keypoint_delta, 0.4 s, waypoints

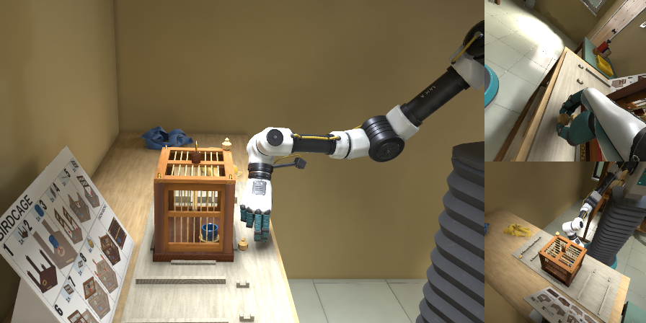R 77 574 1036, -1 100 0, -9 0 -100, 18, tips 16 32 124, 23 64 125, 7 65 125, -10 40 61, -21 39 54. Base. Camera 621, 2 34 94, 100 -5 0

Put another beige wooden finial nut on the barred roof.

R500492500499500486501500514t501513495i499494498m500492497r500501496l500501498 B500500500
